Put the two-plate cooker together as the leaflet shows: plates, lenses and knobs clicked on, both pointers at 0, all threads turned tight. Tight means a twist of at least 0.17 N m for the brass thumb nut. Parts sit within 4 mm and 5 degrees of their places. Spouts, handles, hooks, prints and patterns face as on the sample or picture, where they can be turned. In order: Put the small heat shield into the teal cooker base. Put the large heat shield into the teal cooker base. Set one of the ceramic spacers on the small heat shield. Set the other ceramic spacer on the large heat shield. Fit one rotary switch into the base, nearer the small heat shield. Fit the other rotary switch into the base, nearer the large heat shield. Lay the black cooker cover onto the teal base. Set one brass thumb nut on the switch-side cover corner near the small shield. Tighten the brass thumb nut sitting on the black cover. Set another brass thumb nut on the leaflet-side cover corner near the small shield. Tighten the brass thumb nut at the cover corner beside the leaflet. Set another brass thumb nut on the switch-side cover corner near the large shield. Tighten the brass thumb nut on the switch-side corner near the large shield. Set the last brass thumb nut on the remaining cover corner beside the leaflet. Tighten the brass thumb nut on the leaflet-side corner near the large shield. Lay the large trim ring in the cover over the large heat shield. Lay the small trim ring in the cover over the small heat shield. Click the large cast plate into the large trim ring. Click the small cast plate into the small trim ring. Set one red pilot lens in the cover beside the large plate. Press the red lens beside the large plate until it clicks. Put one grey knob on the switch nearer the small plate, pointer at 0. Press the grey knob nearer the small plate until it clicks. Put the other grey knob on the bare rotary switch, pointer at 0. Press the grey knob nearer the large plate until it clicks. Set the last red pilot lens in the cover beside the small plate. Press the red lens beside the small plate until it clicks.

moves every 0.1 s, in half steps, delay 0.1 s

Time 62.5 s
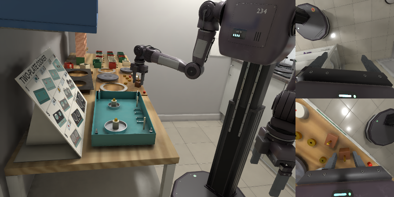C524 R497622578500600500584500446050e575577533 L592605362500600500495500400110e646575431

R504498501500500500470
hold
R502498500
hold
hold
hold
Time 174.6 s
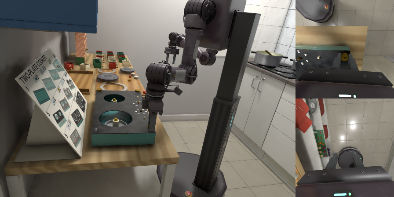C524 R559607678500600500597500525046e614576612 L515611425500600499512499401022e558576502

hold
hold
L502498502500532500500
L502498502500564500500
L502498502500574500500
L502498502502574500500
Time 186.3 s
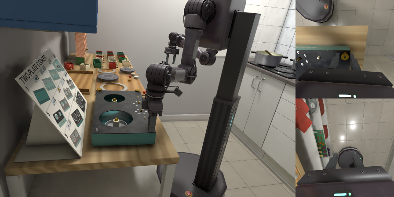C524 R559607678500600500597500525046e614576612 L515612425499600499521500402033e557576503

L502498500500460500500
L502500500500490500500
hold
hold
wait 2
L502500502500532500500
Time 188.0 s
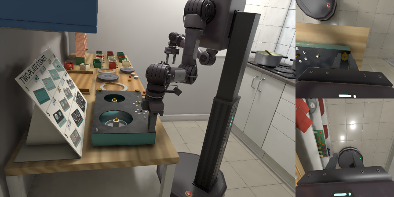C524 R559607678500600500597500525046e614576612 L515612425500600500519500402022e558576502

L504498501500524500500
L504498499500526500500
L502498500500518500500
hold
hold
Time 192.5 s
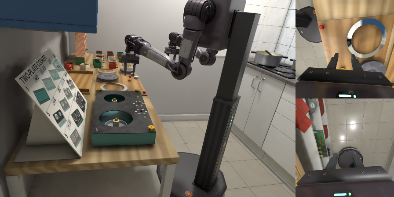C524 R559607678500600500597500525046e614576612 L483607576500600500400500500040e555577526

L496514607500538500500
L488528586502530500500
L491540551502516500500
L497542517502504500500
L502526498
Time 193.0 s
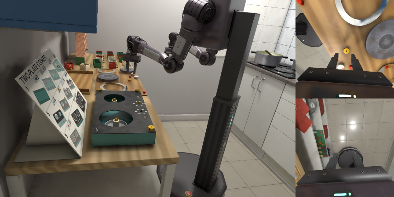C524 R559607679500600500597500525046e614576612 L483613602500600499405500531040e545573538

L501508494
hold
hold
hold
hold
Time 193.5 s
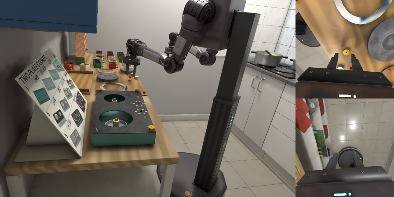C524 R559607679500600500597500525046e614576612 L483616602500600500405500531040e545573537

hold
L499498496
hold
hold
hold
L498520500
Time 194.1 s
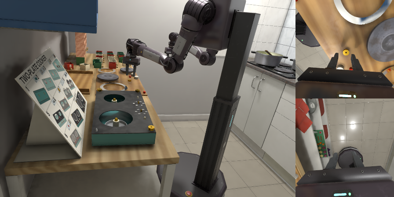C524 R559607679500600500597500525046e614576612 L482616602500600500405500531040e545573537

L494538501
L494542499
L498534498
L502520500
hold
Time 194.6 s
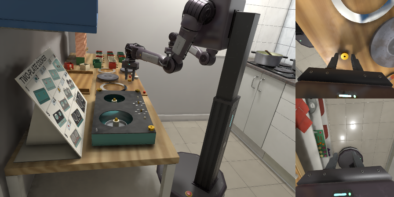C524 R559607679500600500597500525046e614576612 L481625602500600500405500531040e544573537

L502498498
L502498498500500500470
L500498498
hold
hold
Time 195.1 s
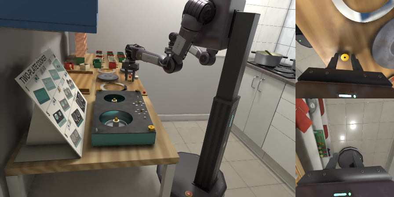C524 R559607679500600500597500525046e614576612 L481626602500600500405500531038e544573537

hold
hold
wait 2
L502474498
L502446498
L501422494
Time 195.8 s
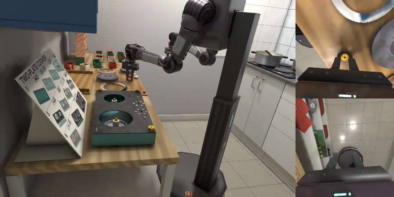C524 R559607679500600500597500525046e614576612 L481624602500600500405500531023e544573537

L500414480500498500500
L496434438500484500500
L493464396500470500500
L488484372500464500500
L487492368498464498500
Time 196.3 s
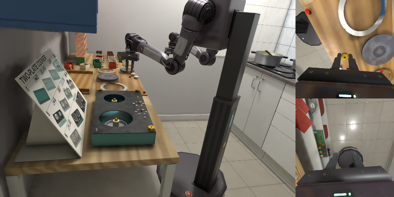C524 R559607679500600499597500525046e614576612 L480606590500600501402499520023e549575534

L480494370498466498500
L470494373500464500500
L465496376500464500500
L460496375498466500500
L464496374498466500500
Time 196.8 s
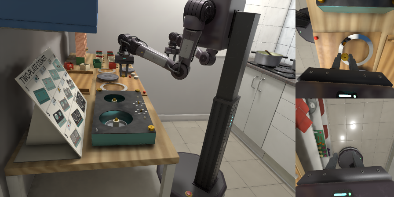C524 R559607679500600500597500525046e614576612 L473604554500600501401500485023e554577525

L472494373498466500500
L482494371498468500500e489500472
L490494372498468500500
L502494371500468500500
L510494370500466500500
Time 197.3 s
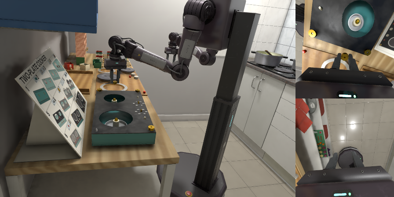C524 R559607678500600500597500525046e614576612 L466603519500600500411500455023e552577519

L517494373498466500500
L519494372498466500500
L512494371498464500500
L504494371498464500500
L498492372498466500500
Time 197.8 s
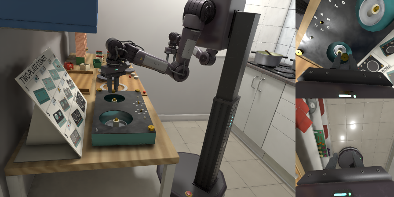C524 R559607678500600500597500525046e614576612 L469602483500600500430500428023e549576513

L494492371500464500500
L492494371500464500500
L490494372498466500500
L491492376498470500500
L490492384498472500500
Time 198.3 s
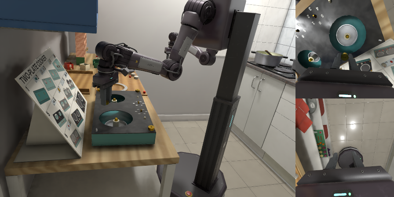C524 R559607678500600500597500525046e614576612 L466601447500600501458501409023e536571499

L493494398498472500500
L494494412498474500500
L495494428498478500500
L498494445498484500500
L501496471498490500500
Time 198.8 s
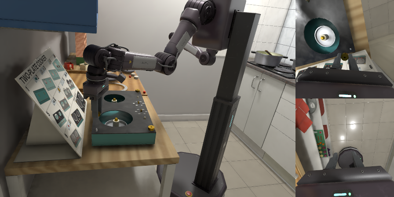C524 R559607678500600500597500525046e614576612 L463600420500600501482501402023e527559483

L502498491
hold
hold
hold
hold
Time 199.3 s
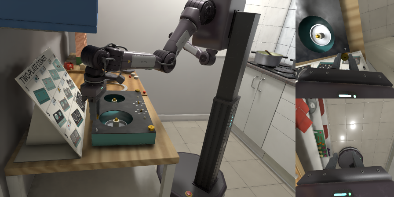C524 R559607678500600500597500525046e614576612 L463600417500600500486500401023e526557481

hold
L504496501
hold
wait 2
L504516501
L508532499
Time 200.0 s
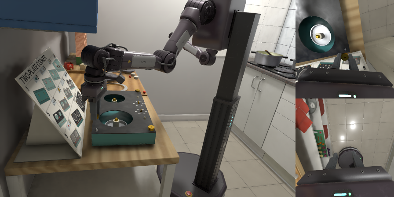C524 R559607678500600500597500525046e614576612 L463600417500600500486500401023e526557481

L508538499
L508532499
L506518499
hold
L502498502
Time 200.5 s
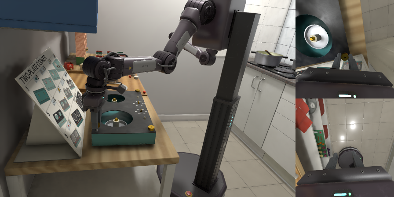C524 R559607678500600500597500525046e614576612 L464608416500600500486500401023e526558482

hold
hold
hold
L504500499
L504502499
L504506499
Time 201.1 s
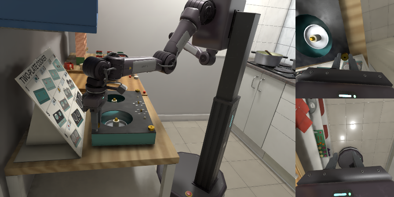C524 R559607678500600500597500525046e614576612 L464609416500600500486500401023e526558482

L504508499
L502508502
L502506502
L502504502
hold
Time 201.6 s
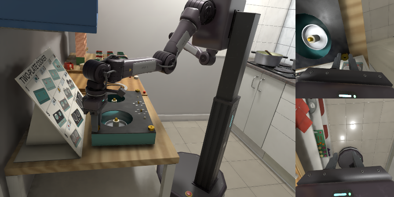C524 R559607678500600500597500525046e614576612 L465611416500600500486500401023e526558482

hold
L502498500500544502500
L504498499500590502500
L504498499500604502500
L504498499500606500500
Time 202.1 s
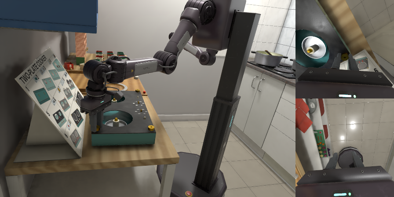C524 R559607678500600500597500525046e614576612 L465611416500600500446500416023e527559482

L504498499500606500500
L504498499500598500510
L502498500500560500503
L502498500500520500500
hold
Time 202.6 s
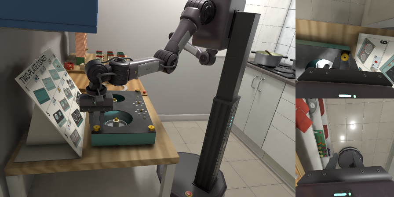C524 R559607678500600500597500525046e614576612 L464611416500600500402500478030e527557479

hold
L504496501
hold
hold
hold
L507500503
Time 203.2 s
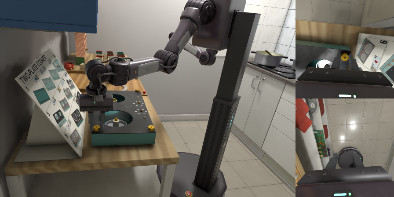C524 R559607678500600500597500525046e614576612 L465611416500600500402500478026e527557479

L509502506
L507502517
L501502528
L496502521
L492500501
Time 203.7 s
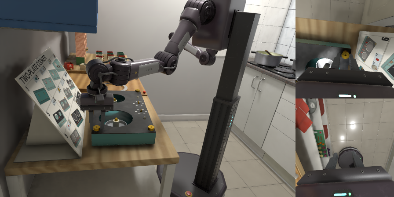C524 R559607678500600500597500525046e614576612 L464611419499600500402499478027e528559482

L498496468
L511498449
L515498461
L515498491
L506498531
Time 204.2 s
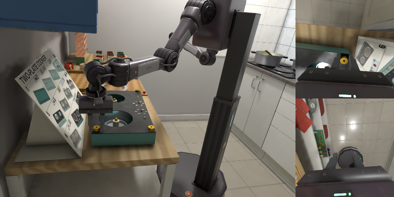C524 R559607678500600500597500525046e614576612 L465612412500600500402500478026e527554476

L496496556
L492498542
L490496510
L498496470
L510500445
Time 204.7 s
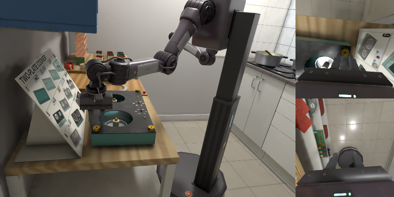C524 R559607679500600500597500525046e614576612 L463611420500600500402500478026e527558481

L515500459
L515500491
L506498531
L496494556
L490496543
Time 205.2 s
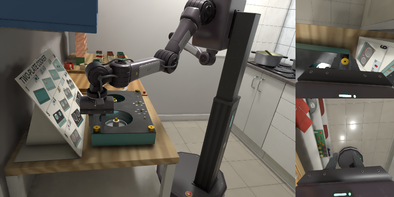C524 R558607678500600500597500525046e614576612 L465612414500600500402500478027e528557479

L490496510
L498496468
L510500445
L514500457
L515500491
